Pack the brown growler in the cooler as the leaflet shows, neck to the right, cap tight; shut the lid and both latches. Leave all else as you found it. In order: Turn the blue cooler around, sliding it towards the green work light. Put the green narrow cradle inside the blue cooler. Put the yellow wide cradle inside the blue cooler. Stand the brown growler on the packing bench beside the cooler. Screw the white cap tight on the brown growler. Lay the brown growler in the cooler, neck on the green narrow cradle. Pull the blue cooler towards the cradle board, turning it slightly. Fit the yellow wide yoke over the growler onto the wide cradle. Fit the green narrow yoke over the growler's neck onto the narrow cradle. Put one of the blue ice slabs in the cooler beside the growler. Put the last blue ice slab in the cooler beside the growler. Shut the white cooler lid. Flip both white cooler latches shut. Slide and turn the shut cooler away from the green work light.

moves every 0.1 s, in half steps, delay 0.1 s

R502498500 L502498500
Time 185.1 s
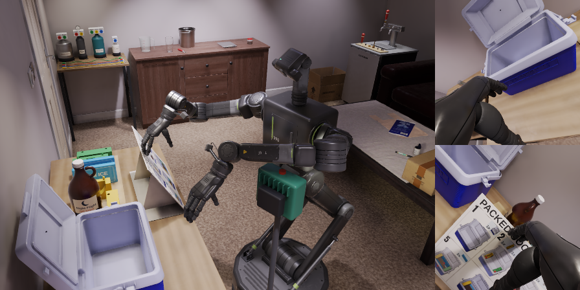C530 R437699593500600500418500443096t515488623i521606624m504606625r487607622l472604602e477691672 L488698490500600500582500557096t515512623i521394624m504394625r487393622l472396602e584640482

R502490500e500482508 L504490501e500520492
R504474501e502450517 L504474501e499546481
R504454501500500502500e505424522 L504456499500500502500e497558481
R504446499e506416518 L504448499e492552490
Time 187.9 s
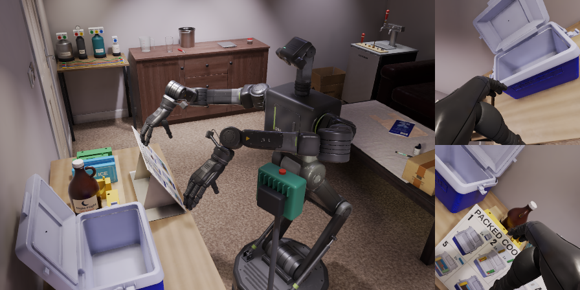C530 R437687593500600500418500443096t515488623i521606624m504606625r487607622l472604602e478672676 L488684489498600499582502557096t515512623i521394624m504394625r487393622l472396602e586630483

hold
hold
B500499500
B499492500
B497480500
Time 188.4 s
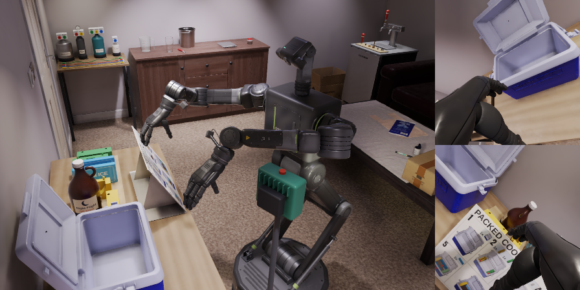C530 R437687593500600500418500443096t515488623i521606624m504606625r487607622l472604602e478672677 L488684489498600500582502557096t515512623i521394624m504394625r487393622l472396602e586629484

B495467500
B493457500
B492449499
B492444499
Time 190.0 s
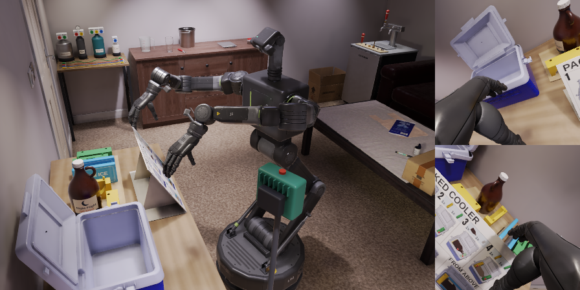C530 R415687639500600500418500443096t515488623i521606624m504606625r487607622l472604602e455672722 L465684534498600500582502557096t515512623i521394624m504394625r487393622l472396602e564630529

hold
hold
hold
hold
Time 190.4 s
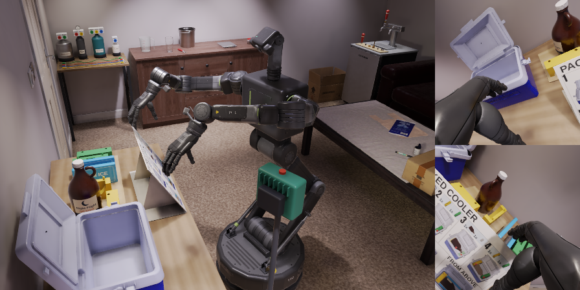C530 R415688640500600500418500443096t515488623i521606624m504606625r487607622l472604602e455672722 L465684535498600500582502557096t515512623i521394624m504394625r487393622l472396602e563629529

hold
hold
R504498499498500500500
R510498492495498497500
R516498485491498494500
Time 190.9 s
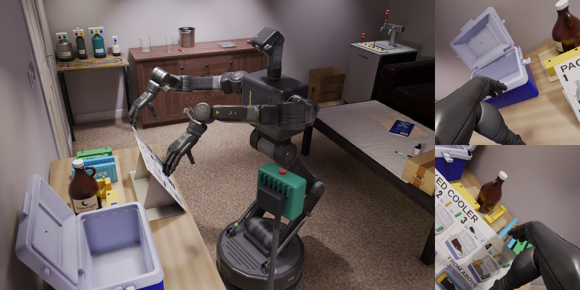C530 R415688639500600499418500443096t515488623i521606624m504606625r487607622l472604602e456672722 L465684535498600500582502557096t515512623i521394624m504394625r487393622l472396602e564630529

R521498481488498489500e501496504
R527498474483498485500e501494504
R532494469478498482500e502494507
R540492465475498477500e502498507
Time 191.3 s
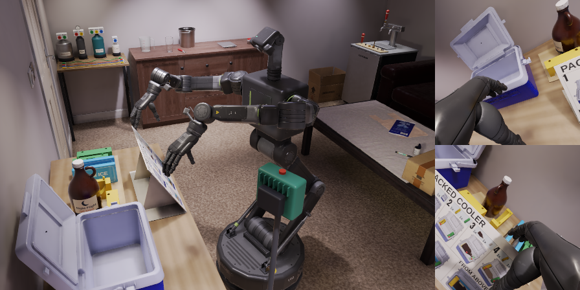C530 R419688634509599489419501442096t515488623i521606624m504606625r487607622l472604602e456672723 L465684535498600500582502557096t515512623i521394624m504394625r487393622l472396602e564629529

R547490462472498472500e502498507
R554486458468498469500e503494511
R558478457464500462500e505494514
R560468457461502457500e504494509
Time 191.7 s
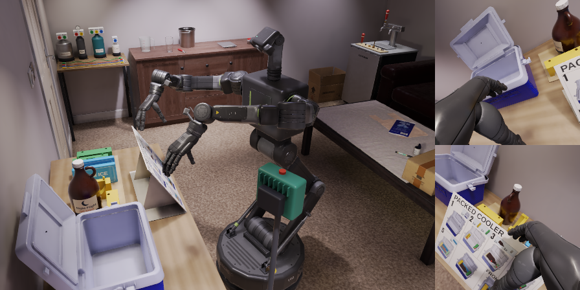C530 R431685624531589467420506440096t515488623i521606624m504606625r487607622l472604602e457670725 L465684535498600500582502557096t515512623i521394624m504394625r487393622l472396602e564630529

R562460458461504451500e504496509
R562450458460506445500e505492514
R559440463458508438500e505492512
R551432467457512432500e507494514
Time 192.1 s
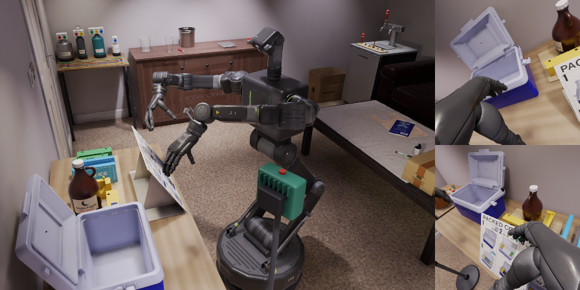C530 R443676616555564447422517440096t515488623i521606624m504606625r487607622l472604602e458669728 L465684535498600500582502557096t515512623i521394624m504394625r487393622l472396602e564629529

R542424473457514425500e508496516
R528418480460516420500e507494514
R510414486460520414500e508494516
R491414494461522408500e508494516
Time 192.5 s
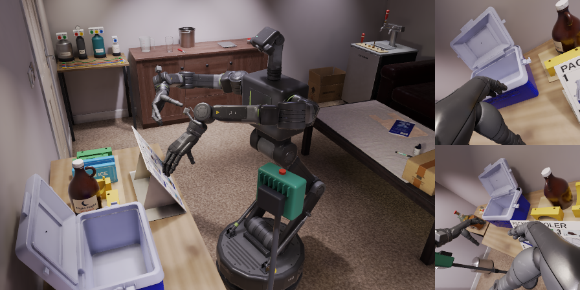C530 R450658610569511428431540439096t515488623i521606624m504606625r487607622l472604602e459668731 L465684535498600500582502557096t515512623i521394624m504394625r487393622l472396602e563630529

R471418501462524404500e510492519
R452424511464526398500e509492515
R434438518466528395500e510492517
R417456527467530391500e510494517
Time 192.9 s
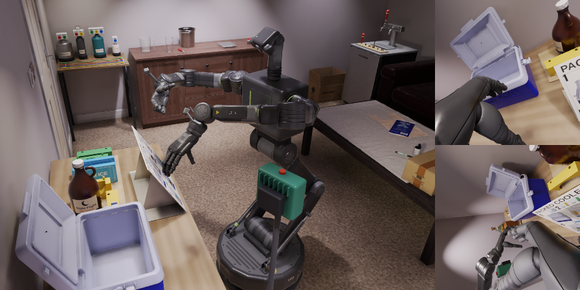C530 R442640611541450423457564436096t515488623i521606624m504606625r487607622l472604602e461666735 L465684535498600500582502557096t515512623i521394624m504394625r487393622l472396602e563629529

R405470532466532387500
R397488540466534382500
R398502547463534377500
R404514552458534372500
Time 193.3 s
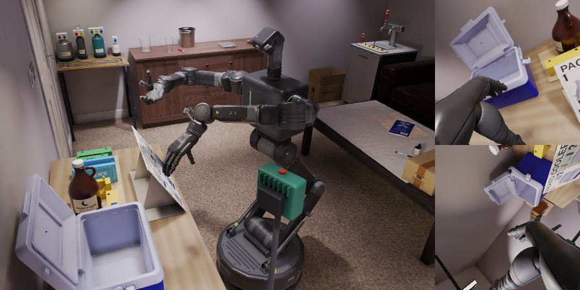C530 R415635620461430441502564423096t515488623i521606624m504606625r487607622l472604602e463664738 L465684535498600500582502557096t515512623i521394624m504394625r487393622l472396602e563630529

R419524552454534371500
R440530549451534374500
R463532542449532382500e497484497
R485532535449530390500e497480497
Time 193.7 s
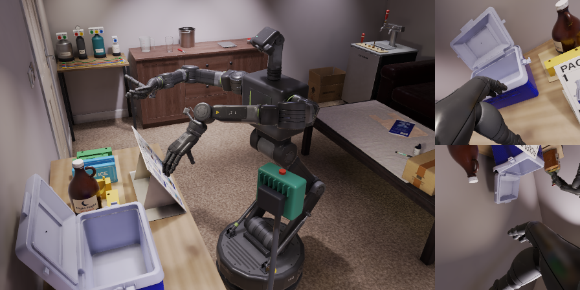C530 R400642630409470470521528406096t515488623i521606624m504606625r487607622l472604602e463662738 L465684535498600500582502557096t515512623i521394624m504394625r487393622l472396602e563630529

R502528532449530399500e496480493
R518528527452532403500e496480493
R532528522456532411500e496482493
R540528520461532416500e496484493
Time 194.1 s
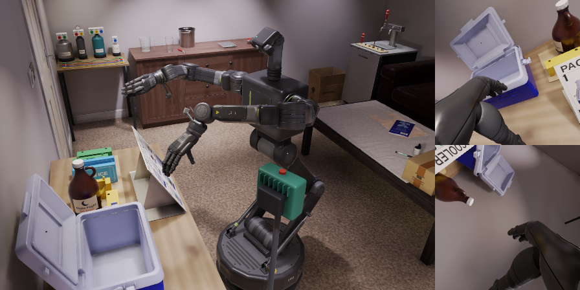C530 R401651637406533491503483402096t515488623i521606624m504606625r487607622l472604602e462658738 L465684535498600500582502557096t515512623i521394624m504394625r487393622l472396602e563629529

R547528520466534421500e497488497
R553524519470534429500e497486495
R557520518475534434500e497484495
R559520519479534437500e498484500
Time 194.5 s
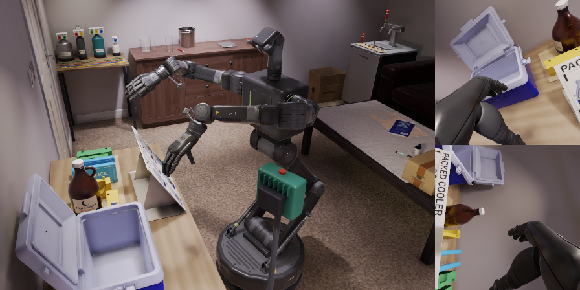C530 R413660642439579497463469413096t515488623i521606624m504606625r487607622l472604602e462655737 L465684535498600500582502557096t515512623i521394624m504394625r487393622l472396602e563630529

R559518519483532442500
R557514518488532450500
R553510517491530454500
R549508518494526459500
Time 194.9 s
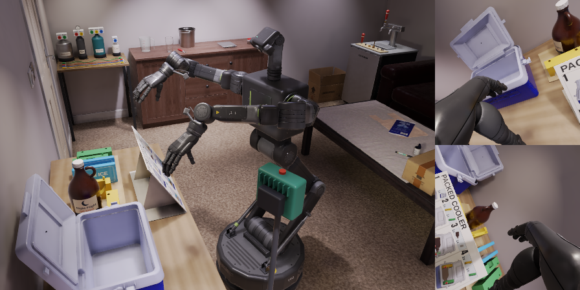C530 R425664646472596499435480427096t515488623i521606624m504606625r487607622l472604602e462653736 L465684535498600500582502557096t515512623i521394624m504394625r487393622l472396602e563630529

R545504517496524466500
R541502516499522473500e502488500
R536502513500518477500
R528500511500514482500
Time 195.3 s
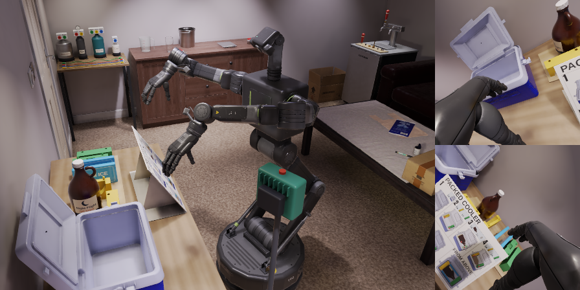C530 R433665649490600499422492437096t515488623i521606624m504606625r487607622l472604602e462651737 L465684535498600500582502557096t515512623i521394624m504394625r487393622l472396602e563629529

R523500508500510485500
R515498506500506492500
R509498504501504496500
hold
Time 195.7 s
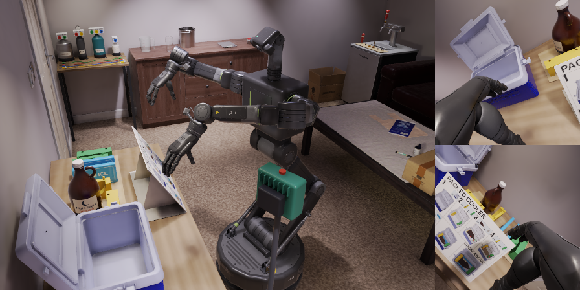C530 R437666651499600500418499443096t515488623i521606624m504606625r487607622l472604602e462651737 L465684535498600500582502557096t515512623i521394624m504394625r487393622l472396602e563629529

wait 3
R504496499
R506496500
R506494500
hold
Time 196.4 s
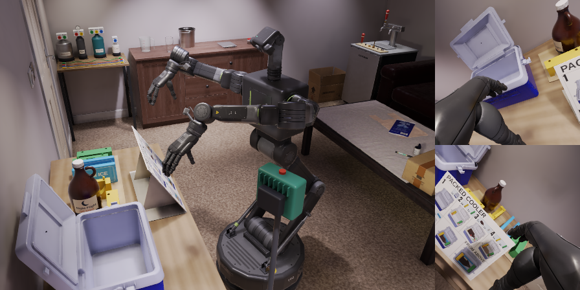C530 R437665651500600500418500443096t515488623i521606624m504606625r487607622l472604602e462651736 L465684535498600500582502557096t515512623i521394624m504394625r487393622l472396602e563629529

R504496499
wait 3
Ri501500500r500495501
Rm501500500r500472499l501485506
Ri502500500m502500500r501440477l505454502
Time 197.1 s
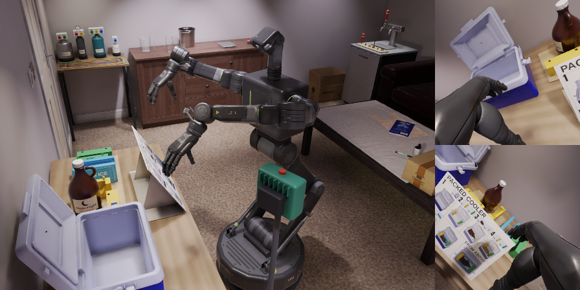C530 R437665651500600500418500443096t515488623i522606624m504606625r488603622l472604602e462651736 L465684535498600500582502557096t515512623i521394624m504394625r487393622l472396602e563629529

Rr502441452l507437478
Rr505466447l506453454
Rr503492468l504481457
Rr500500489l500500479
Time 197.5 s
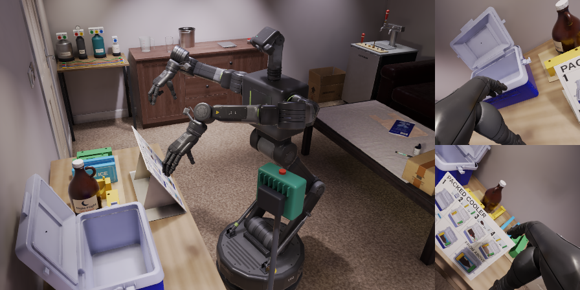C530 R438665651500600500418500443096t515488623i523606624m506606625r490540569l478538567e462651736 L465684535498600500582502557096t515512623i521394624m504394625r487393622l472396602e563629529

Rr500501497l501500496
R497502497500506500500t500504501i501493501m500496500l501500497 L509494506500502500500
R484510488498518501500t500510501i501487501m500490500 L524486518500510500500
R466522473498532501500t500511501i500486501m500488500l500501498 L541480533500518500500
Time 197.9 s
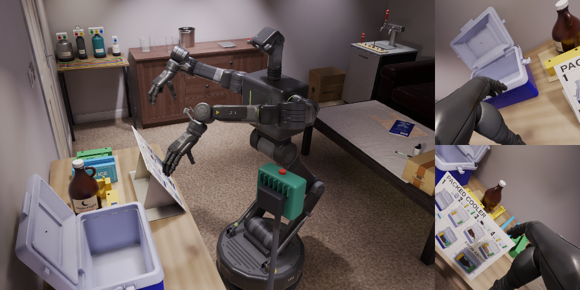C530 R436666650499600499415499448093t515492624i524598625m506602625r490541566l479538560e461651735 L467683537498600500583502555096t515512623i521394624m504394625r487393622l472396602e565629529

R439538456500546502500t500513500i500488500m500488500 L559482546500522500500
R420552441501552504500t500512500i500489500m500488500e458502419 L571486555500522498500
R411558435499554506500t500513500i500489500m500488500e461504410 L574490558500520498500e554490489
R407558434499552506500t500506500i500496500m500489500e465508403 L574494560500520498500e554490491
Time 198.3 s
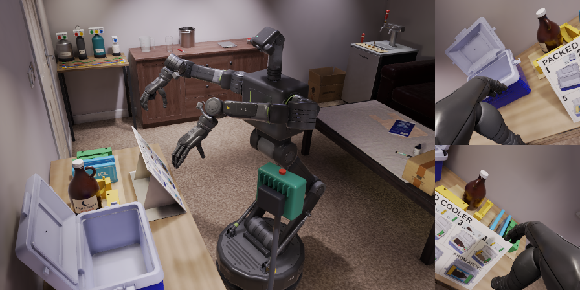C530 R423675641498600499403498474065t515506624i524584626m506588625r490541566l479539560e454651720 L478681546498600500590502544096t515512623i521394624m504394625r487393622l472396602e576628526

R407558436499550504500t500505500i500497500m501495500e470514398 L573496562500520498500
R406560437501550504500t499500500m501500500e475518387 L575498562500520498500
R409560436500552506500t500508500i500495500m500498500r500500499l500500499e483516378 L573498562500520498500
R412558439500550506500t500503500i500499500m500498500r499500500l500500499 L572502559502518499500
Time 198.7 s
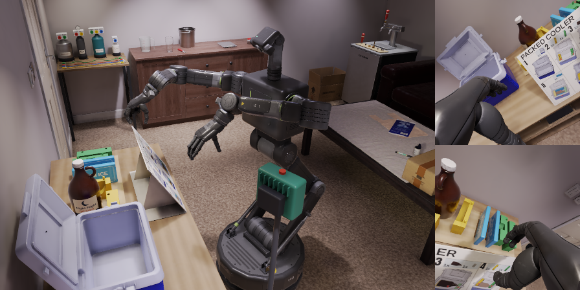C530 R401689626496600501401496514053t515512624i524579626m507581625r490541566l479539560e449654698 L494681559499600499596501529096t515512623i521394624m504394625r487393622l472396602e585627524

R418550442500548506500t501506500i500497500m500496500r500500499 L565504553502518499500
R426546449501544504500t500499500i500501500m500499500r500500501l500500501 L560508548500518498500
R441536456501542504500 L553510544500518500500
R454528468501538504500m500501500 L548514541500518500500
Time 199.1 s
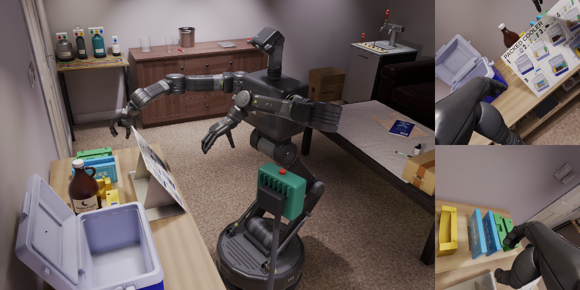C530 R386698615495600503411494545048t515515624i524578626m506579625r490541566l479539560e451657671 L506682569499600500599501517096t515512623i521394624m504394625r487393622l472396602e592629523

R473516483501528504500 L532514529500514498500
hold
hold
hold
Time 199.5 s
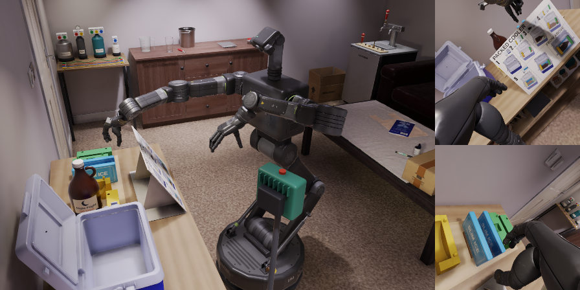C530 R382701613493600505417492555049t515515624i524579626m506579625r490541567l478539560e455658660 L510684573500600500599500510096t515512623i521394624m504394625r487393622l472396602e594630523

hold
hold
L502498500
R501498502
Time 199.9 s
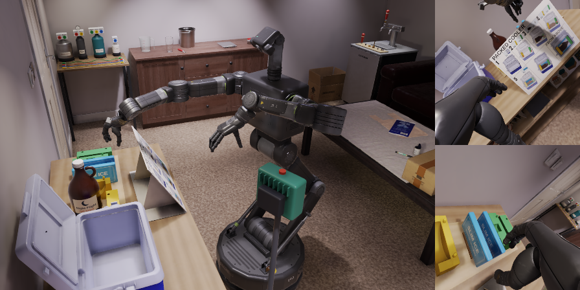C530 R382701613493600505417492555049t515515624i524579626m506579625r490541567l478539560e455658661 L510684573500600500599500510096t515512623i521394624m504394625r487393622l472396602e594630523

L503496503
hold
hold
hold
B500500501
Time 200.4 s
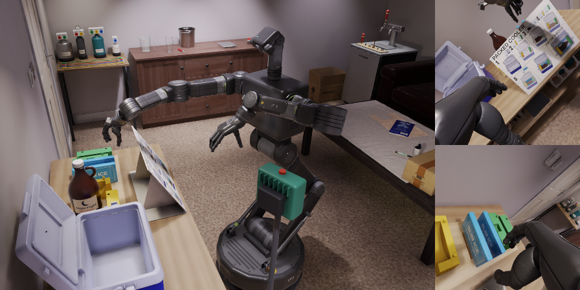C530 R382701613493600504417492555049t515515624i524579626m506579625r490541567l478539560e455658661 L510684573500600500599500510096t515512623i521394624m504394625r487393622l472396602e594630523

B501500508
B501499519
B502499533
B503499544
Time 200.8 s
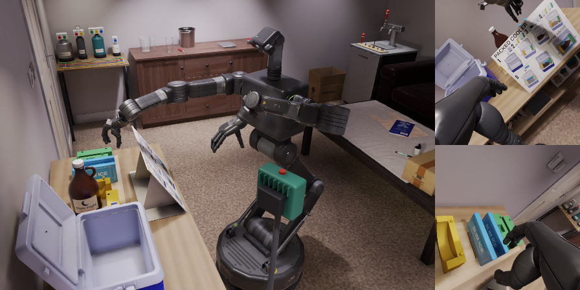C530 R384701604493600504414492551049t515515624i524579626m506579625r490541567l478539560e454658655 L513684570500600500599500515096t515512623i521394624m504394625r487393622l472396602e600630524

B505499554
B505498563
B505498571
B506499577
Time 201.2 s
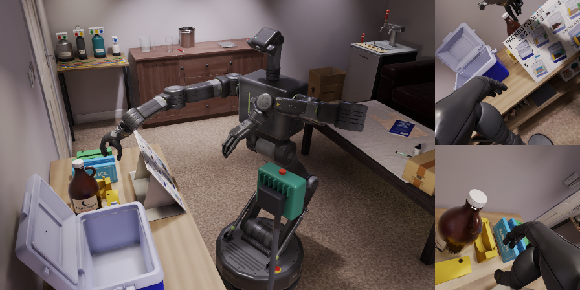C530 R394701567492600503406492533049t515515624i524579626m506579625r490541567l478539560e452658635 L528684560500600500594500535096t515512623i521394624m504394625r487393622l472396602e619630532

R501496504 B506499581
B506498582
B506498581
B506498577
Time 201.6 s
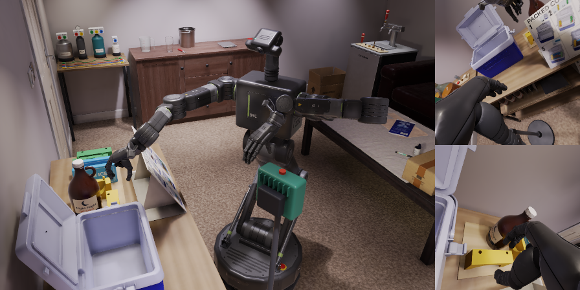C530 R415701528492600501401492510049t515515624i524579626m506579625r490541567l478539560e456658608 L547684553500600500583500556096t515512623i521394624m504394625r487393622l472396602e642630546

B506499573
L500498502 B505499566
B505499558
B504498548
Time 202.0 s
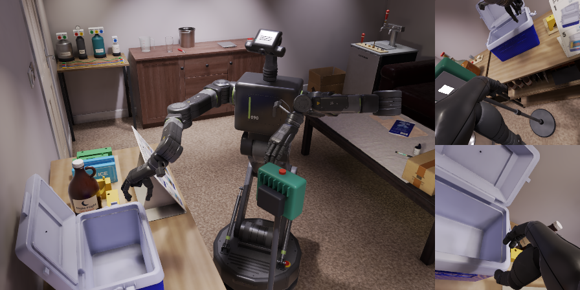C530 R436701504492600500401492493049t515515624i524579626m506579625r490541567l478539560e464658586 L562684550500600500572500569096t515512623i521394624m504394625r487393622l472396602e659630562

B503499537
B501499525
B501500513
B504496508
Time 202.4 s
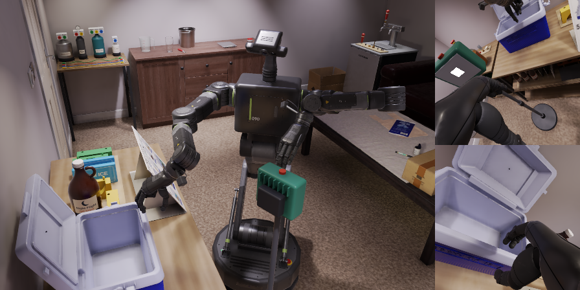C530 R447701494492600499402492485049t515515624i524579626m506579625r490541567l478539560e469658578 L569684550500600500566500575096t515512623i521394624m504394625r487393622l472396602e664630570

B513487514
B525475527
B535466538
B540462542
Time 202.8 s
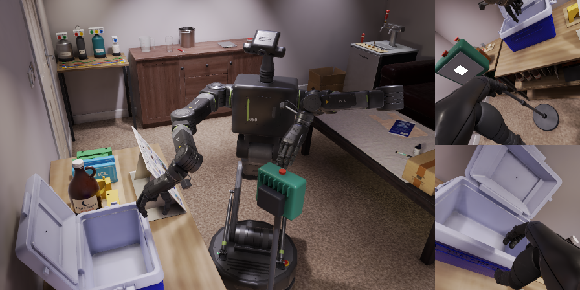C530 R448700481492600498403491478049t515515624i524579626m506579625r490541567l478539560e463658565 L565684546500600500561501579096t515512623i521394624m504394625r487393622l472396602e658630570

B540462542
B534467537
B524476528
B513488515
